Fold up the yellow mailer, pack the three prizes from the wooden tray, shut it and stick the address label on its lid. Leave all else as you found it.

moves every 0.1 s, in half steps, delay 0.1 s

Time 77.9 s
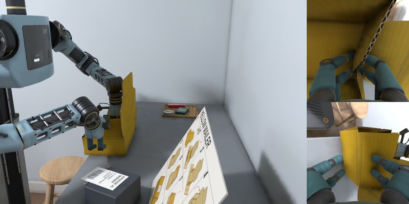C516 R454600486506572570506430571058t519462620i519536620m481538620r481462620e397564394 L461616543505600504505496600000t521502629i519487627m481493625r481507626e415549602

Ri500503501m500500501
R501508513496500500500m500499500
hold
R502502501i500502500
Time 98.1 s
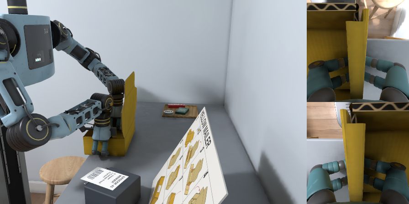C516 R454621488498600500508500600004t519490607i519509606m481509606r481490606e417569421 L459620548497600500509500600006t519511606i519489607m481489606r481511607e416543606

L498502496
L497508498
L498512499t500498499
L499514497
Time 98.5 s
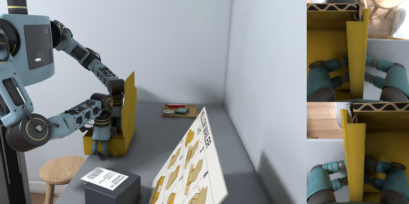C516 R454621488498600500508500600004t519490607i519509606m481509606r481490606e417569421 L459621548497600500509500600005t519511607i519489607m481489606r481511607e416543606

L499516497
L498518499
L498524499
L498530499
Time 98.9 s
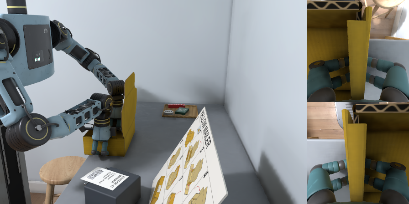C516 R453621488498600500508500600004t519490607i519509606m481509606r481490606e417568421 L459621548498600500509501600005t519511606i519490606m481489606r481511606e416543605

L498534499
L498536499
hold
L498526499
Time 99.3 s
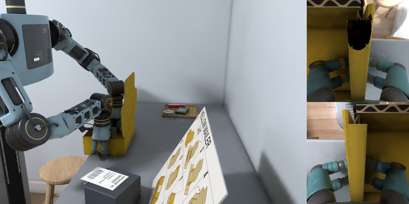C516 R453621488498600500508500600004t519490607i519509606m481509606r481490606e417568422 L459622548499600500509500600005t519511606i519490606m481490606r481511606e416543605

L497510501
L497504501
L498504499
hold
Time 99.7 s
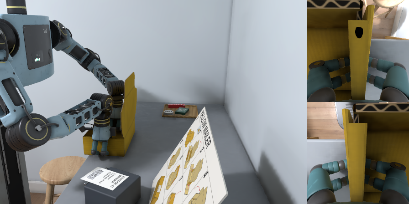C516 R453621488498600500509500600004t519490607i519509606m481509606r481490606e417569421 L459622548498600500509500600005t519511606i519489606m481489606r481511606e416543605

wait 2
R506494499 L505500496
R511490498500502500500 L518496495502502501500
R533488493500504500500 L544494490502504501500
R556492490500506500500 L569494484502508501500
